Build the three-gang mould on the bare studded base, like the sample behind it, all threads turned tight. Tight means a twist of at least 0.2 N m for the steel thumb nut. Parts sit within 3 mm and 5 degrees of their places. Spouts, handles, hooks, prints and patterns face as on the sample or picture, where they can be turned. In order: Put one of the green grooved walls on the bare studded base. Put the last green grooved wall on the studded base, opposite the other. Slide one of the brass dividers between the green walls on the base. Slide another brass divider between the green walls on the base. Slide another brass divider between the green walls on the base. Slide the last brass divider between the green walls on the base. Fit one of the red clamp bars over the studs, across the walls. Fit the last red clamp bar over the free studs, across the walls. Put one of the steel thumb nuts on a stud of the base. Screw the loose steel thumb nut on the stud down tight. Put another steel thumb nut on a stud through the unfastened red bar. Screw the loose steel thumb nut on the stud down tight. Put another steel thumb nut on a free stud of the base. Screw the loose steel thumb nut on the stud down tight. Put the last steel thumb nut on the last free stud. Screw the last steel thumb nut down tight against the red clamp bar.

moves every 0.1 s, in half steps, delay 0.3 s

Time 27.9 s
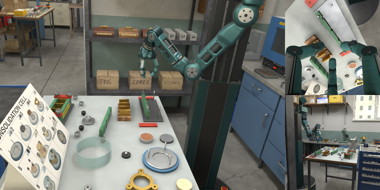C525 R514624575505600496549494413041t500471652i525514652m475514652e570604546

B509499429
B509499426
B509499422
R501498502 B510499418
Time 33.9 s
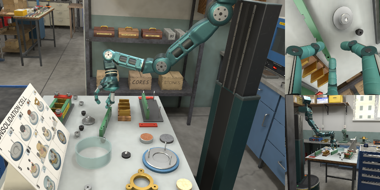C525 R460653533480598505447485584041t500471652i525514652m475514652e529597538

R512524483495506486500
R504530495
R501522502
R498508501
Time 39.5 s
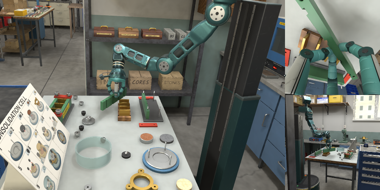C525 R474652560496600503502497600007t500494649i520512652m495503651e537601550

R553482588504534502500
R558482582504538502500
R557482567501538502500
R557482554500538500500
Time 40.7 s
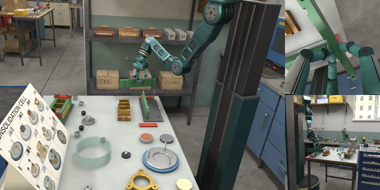C525 R505646604498600505574498568007t500494649i520512652m495503651e559607563

R556486507500538500500
R555486506500538500500
R556486504498538501500
R555484503500538500500
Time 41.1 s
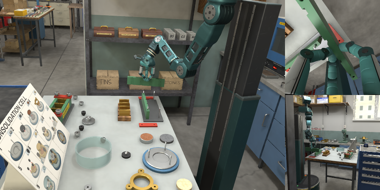C525 R517644607500600503590499544007t500494649i520512652m495503651e566610560

R557486502500538500500
R556486500500538500500
R554486498500538500500
R554486498500538500500
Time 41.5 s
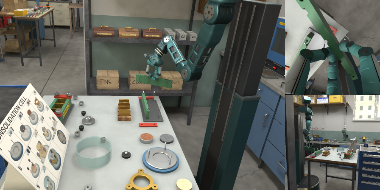C525 R528643608500600502599500517007t500494649i520512652m495503651e572613556

R556488497500538500500
R556488494500538500500
R555486496500538500500
R555486496500538497500
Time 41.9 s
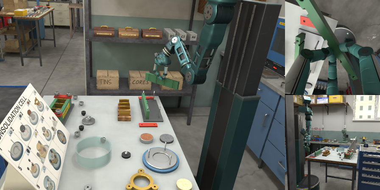C525 R540642608500600501599501489007t500494649i520512652m495503651e577615550

R556488494500538497500
R555488493500540500500
R555488493500540500500
R554486494502538499500
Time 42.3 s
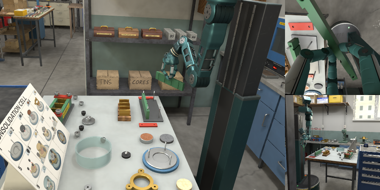C525 R552641607500600500592500461007t500494649i520512652m495503651e581616545

R555486493500538497500
R555488493500538497500
R555488493500538500500
R554488494500538500500
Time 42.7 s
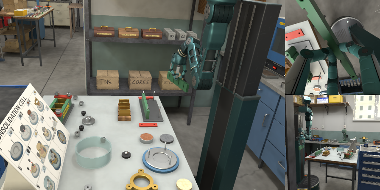C525 R563640606499600500577501436007t500494649i520512652m495503651e583617539

R555488493500538497500
R555488493500538497500
R552486492502538499500
R551486494502536499500
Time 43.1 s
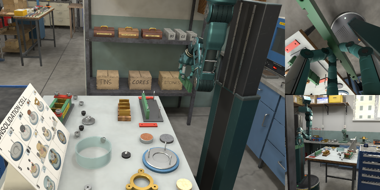C525 R575639605499600500556500417007t500494649i520512652m495503651e585618535

R545488493500532497500
R538490493499526498500
R529490495499520498500
R522490496500516497500
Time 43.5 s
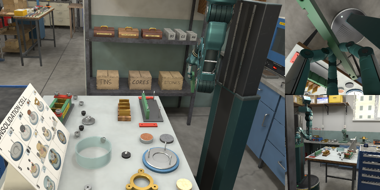C525 R586637604499600500531501405007t500494649i520512652m495503651e585618533

R513492497
hold
hold
hold
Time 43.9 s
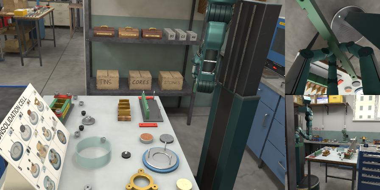C525 R593637603499600500515500401007t500494649i520512652m495503651e585618533

B503500504
B510500515
B521501531
B531501547
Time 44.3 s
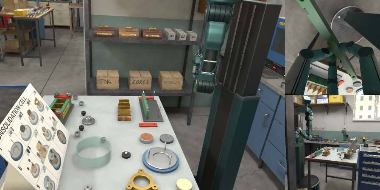C525 R593637603500600500514500401007t500494649i520512652m495503651e585618532

B540502559
R489490493 B545503567
B548503572
B547503569
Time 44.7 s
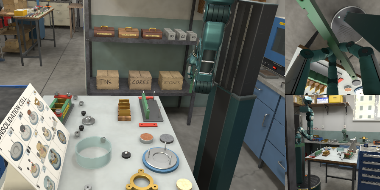C525 R582637600499600500522500403007t500494649i520512652m495503651e578618528

R504492499 B544503564
B537502555
B529501542
B519501527
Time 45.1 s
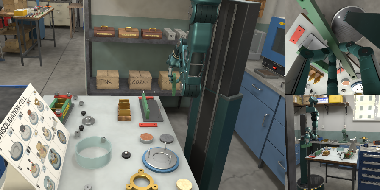C525 R550637585500600500542500409007t500494649i520512652m495503651e562618515

B508501512
R508492504
hold
hold
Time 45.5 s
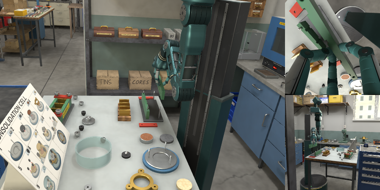C525 R531637572500600500553500415007t500494649i520512652m495503651e553618505

hold
hold
hold
hold
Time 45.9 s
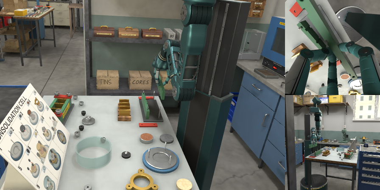C525 R532637573500600500554500416007t500494649i520512652m495503651e553618505

R504494502
hold
hold
R491492485500496500500 B500500500
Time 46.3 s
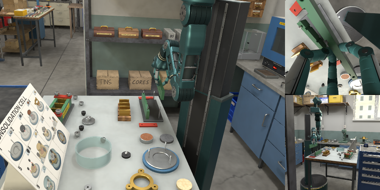C525 R531637573500600500554500416007t500494649i520512652m495503651e553618505

R482496473500492497500
R481508472499492496500
R487518480501494494500
R493526491
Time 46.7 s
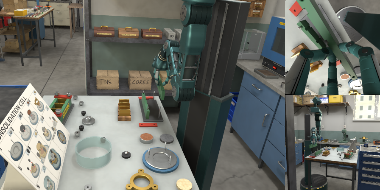C525 R531637572500600500555500416007t500494649i520512652m495503651e553618505

R498526497
R500514500
R502500499
hold
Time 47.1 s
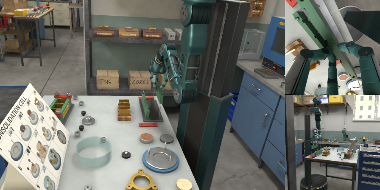C525 R528642568503600500558499419007t500494649i520512652m495503651e555618499

hold
R502502499
R503512500502500499500
R502516499
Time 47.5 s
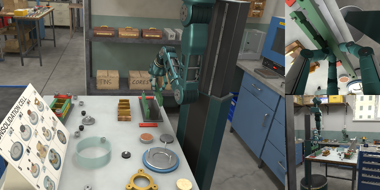C525 R528645568502600500558499419007t500494649i520512652m495503651e555617498

R502514499
hold
R502496499
hold
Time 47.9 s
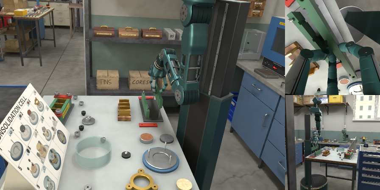C525 R528648568503600501558499419007t500494649i520512652m495503651e556617496

hold
R500508500
R500526500
R502536499
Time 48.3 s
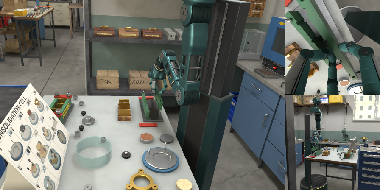C525 R528650568503600501558499419007t500494649i520512652m495503651e556617495

R502534499
R502534499
R502534499
R502526499
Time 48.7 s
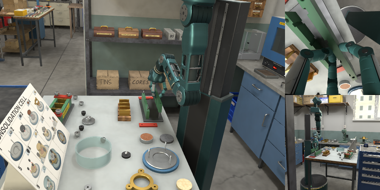C525 R528655568503600501558499419007t500494649i520512652m495503651e557617493

R502518499
hold
R500498497
hold
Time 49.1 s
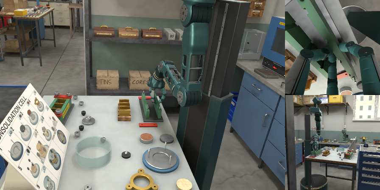C525 R528664568503600501558499419007t500494649i520512652m495503651e557617491

hold
R502504499500500500500t500520486i466480475m530483471
Rt500504495i479488488m513493487
R502502499t500485502i497498498m490506499
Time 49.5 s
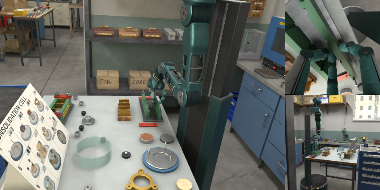C525 R528665568503600501558499419006t500494649i520512652m495503651e557617491

R502500499t500478504i504502501m481511502
Rt500478505i505503501m479512503
Ri505503501m483510502
Rt500497500i502501500m494503500
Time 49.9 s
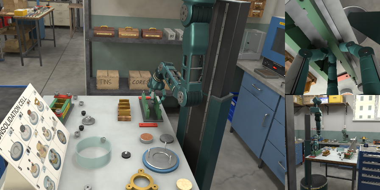C525 R528665568503600502558500419010t500491648i520512652m493504650e557617491

Rm501500500
R500496500
R500476500
R500454500t500503500i498499500m502499500
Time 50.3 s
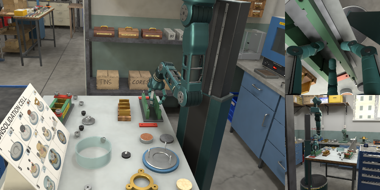C525 R528665568503600501558499419043t500470653i525514652m473516652e558617491

R496440501500498500500t500505500i496498500m504498500
R487438500498494501500t500505500m504498500
R462448497500486503500t500504500i496498500m504498500
R435462492498478504500t500503499i496498499m504498499
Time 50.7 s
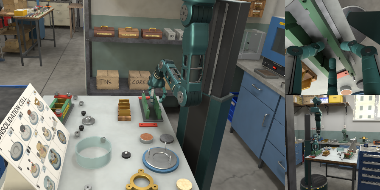C525 R528660568503600501558500419040t500472652i525514652m476514652e557617491

R409474490497470502500t500509496i488493495m512493495
R392484488497466502500t500501500i499499500m502499500
R386490487498466501500t500505499i494497498m506497498
R391494486498468501500t500495503i505503503m495503503
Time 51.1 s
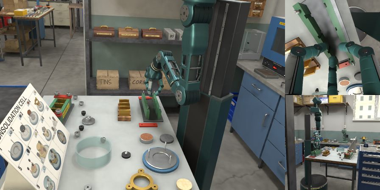C525 R521649567501600501566500425029t500478652i520512652m480511652e556617497

R402500487500472503500
R419508490500476503500t500496501m495503502
R444522493500480503500
R466534496500486503500
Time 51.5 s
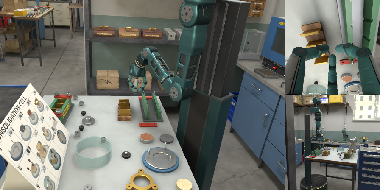C525 R498646564501600500582499443018t500482651i515508650m486508651e549617508

R485538497
R496536501500498500500
R501522502
hold
